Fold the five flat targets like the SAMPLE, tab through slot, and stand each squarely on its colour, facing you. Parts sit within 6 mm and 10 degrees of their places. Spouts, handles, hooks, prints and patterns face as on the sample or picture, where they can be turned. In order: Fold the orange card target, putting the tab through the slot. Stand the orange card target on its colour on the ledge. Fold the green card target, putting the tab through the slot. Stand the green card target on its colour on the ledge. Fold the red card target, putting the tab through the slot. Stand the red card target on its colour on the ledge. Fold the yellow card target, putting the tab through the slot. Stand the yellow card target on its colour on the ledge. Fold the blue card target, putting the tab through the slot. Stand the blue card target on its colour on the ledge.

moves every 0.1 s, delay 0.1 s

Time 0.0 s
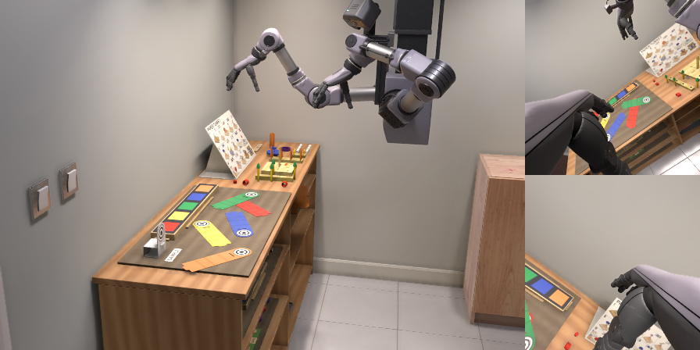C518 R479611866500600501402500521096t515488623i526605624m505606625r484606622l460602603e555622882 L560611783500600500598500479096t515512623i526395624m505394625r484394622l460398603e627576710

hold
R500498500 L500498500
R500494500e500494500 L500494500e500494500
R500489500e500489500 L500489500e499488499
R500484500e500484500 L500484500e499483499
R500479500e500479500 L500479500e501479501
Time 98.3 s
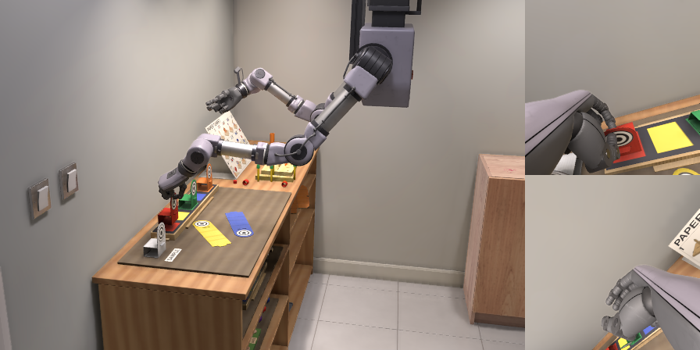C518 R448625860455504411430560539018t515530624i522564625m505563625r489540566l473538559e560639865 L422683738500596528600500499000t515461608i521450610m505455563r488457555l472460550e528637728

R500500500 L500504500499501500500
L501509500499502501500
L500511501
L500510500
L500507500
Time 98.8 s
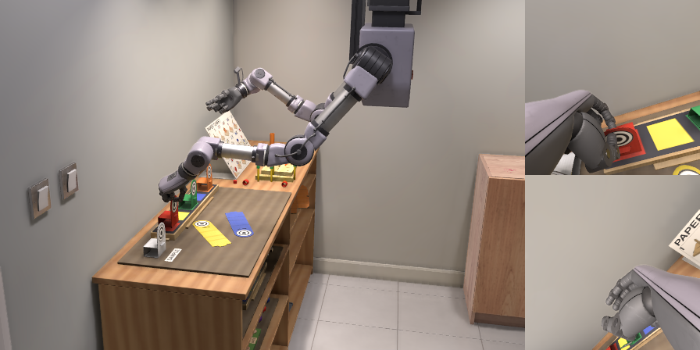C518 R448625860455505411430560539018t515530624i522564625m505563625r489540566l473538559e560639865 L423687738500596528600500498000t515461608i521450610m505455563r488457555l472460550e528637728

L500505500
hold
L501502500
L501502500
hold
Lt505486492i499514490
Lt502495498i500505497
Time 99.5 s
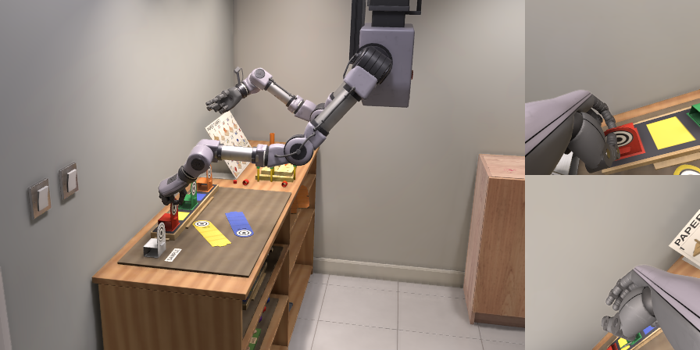C518 R448625860455505411430560539018t515530624i522564625m505563625r489540566l473538559e560639865 L422688738500596528600501498000t515461608i521450610m505455563r488457555l472460550e528637728

Lt500501500i500499500
hold
Lt500501500i500499500
Lt500501500i500499500
Lt500503500i500497500
Lt500508501i501491500m500501503r500501503l500501502
Lt500507500m500502507r500503506l500501504
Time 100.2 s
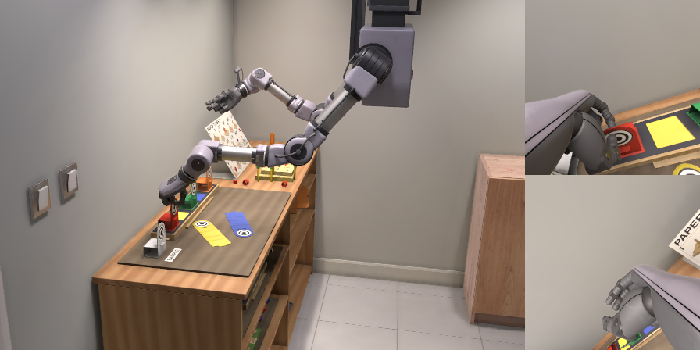C518 R448625860455505411430560539018t515530624i522564625m505563625r489540566l473538559e560639865 L423689738500596528600501498000t515464608i521447610m505455563r488457556l472460551e528637728

Lt500503500m500502508r500503506l500501505
Li500499500m500501507r500502506l500501505
Lt500498500m500500505r500500505l500501504
L500499500m500499503r500500504l500501504
L500493500
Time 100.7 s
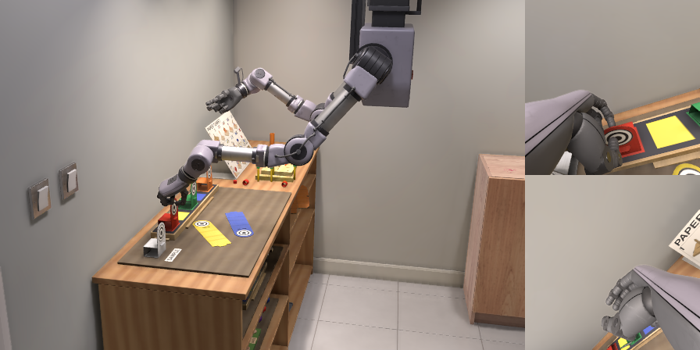C518 R448625860455505411430560539018t515530624i522564625m505563625r489540566l473538559e560639865 L423689738500596528600501498004t515468609i522440610m505457572r489460564l473462557e528637728

L499487499m500499501
L499485498m500500501
L499487499
L500493500
hold
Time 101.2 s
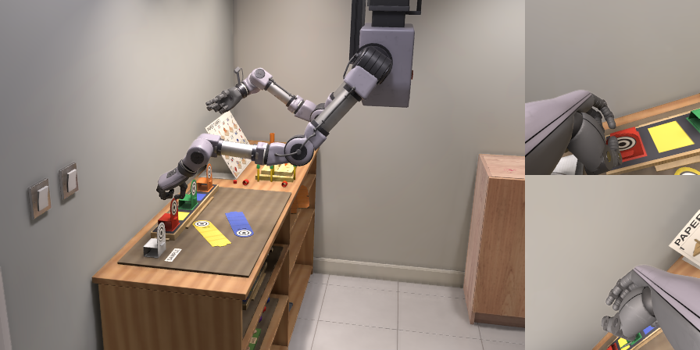C518 R448625860455505411430560539018t515530624i522564625m505563625r489540566l473538559e560639865 L422683738500596527600501498004t515467609i522440610m505456574r489460566l473462559e528637727

hold
hold
R501500500500500499500 L502492499t500504500i500496500
R502501500 L506485499t500507500i501493500
R502502500500500498500 L517487499498497499500t500510500i501490500
R504502501500500497500 L528494501496492496500t501509499i501489500
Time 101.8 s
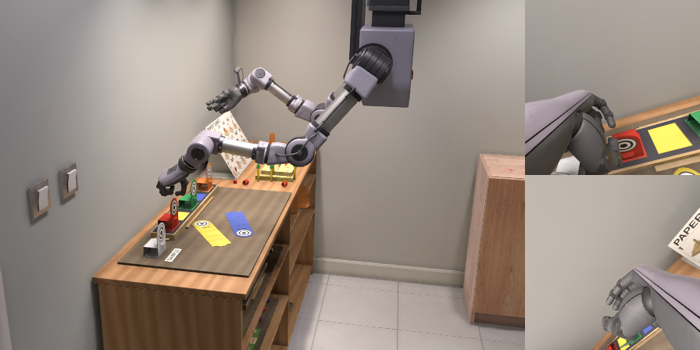C518 R448625860455505411430560539018t515530624i522564625m505563625r489540566l473538559e560639865 L423679738500596528600501498008t515470608i522437610m505457574r489460566l473462559e529638726

R505502501499501497500 L536511509492483494500t500511501i501489500
R505502501499501497500 L539525515487475493500t500512505i501489505
R506502501500500497500 L541535518485471495500t499513510i500492508
R505502501500500497500 L535536516486472498500t500509509i500494509
R504503500500501497500 L525538513489481500500i500495506
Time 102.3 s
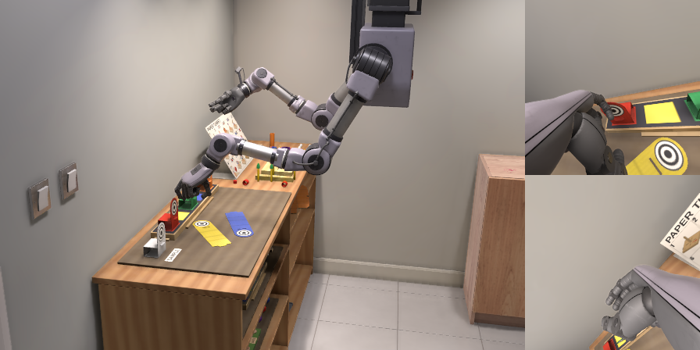C518 R451626860455507411434564539018t515530624i522564625m505563625r489540566l473538559e561640866 L442686742502599511594495533034t515487613i524420614m505457574r489460566l473462559e545648741

R504502500500501497500 L514538510493491501500t500502502
R503501499 L507532505497496501500t500501501
R502501500500500498500 L504524502
L502514500
L501507500500500500500
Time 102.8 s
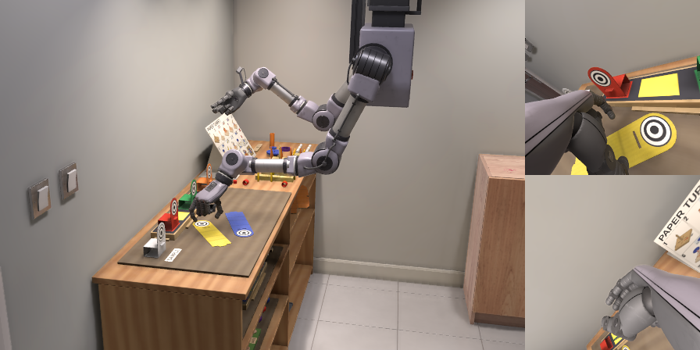C518 R452627860454509412438568539018t515530624i522564625m505563625r489540566l473538559e562641866 L450704746500600500586500552042t515493619i524415620m505457574r489460566l473462559e552649749

R500500500 L500503500
hold
hold
hold
L500506500
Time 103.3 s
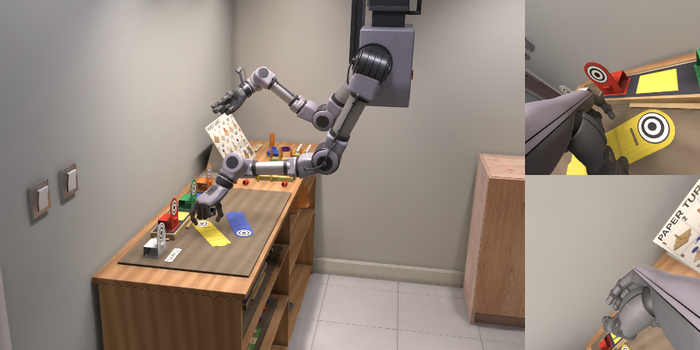C518 R452627860454509412438568539018t515530624i522564625m505563625r489540566l473538559e562641866 L450706746500600500586500552042t515493619i524415620m505457574r489460566l473462559e552649749

L501513500500499500500
L501513500
L500510500
L500508500
L501505500
